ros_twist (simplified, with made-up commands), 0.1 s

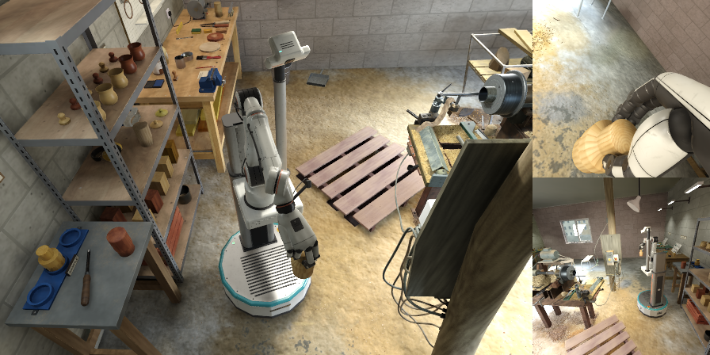R 548 26 355, 1 -1 -100, 98 18 1, 46, tips 21 31 176, 34 99 178, 9 98 178, -14 61 80, -31 59 73. Base. Camera 1105 -226 1387, -67 17 -72, 30 95 -5

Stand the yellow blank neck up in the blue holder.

twist: {linear: {x: -0.007, y: 0.000, z: 0.003}, angular: {x: 0.00, y: 0.00, z: 0.00}}
gripper: {position: 0.031}
thumb: {thumb_x: 0.000, thumb_y: 0.000, thumb_z: 0.000}
index: {index_x: 0.000, index_y: 0.000, index_z: 0.000}
middle: {middle_x: 0.000, middle_y: 0.000, middle_z: 0.000}
ring: {ring_x: 0.000, ring_y: 0.000, ring_z: 0.000}
little: {little_x: 0.000, little_y: 0.000, little_z: 0.000}
cmd_vel: {linear: {x: 0.153, y: 0.016}, angular: {z: -0.62}}
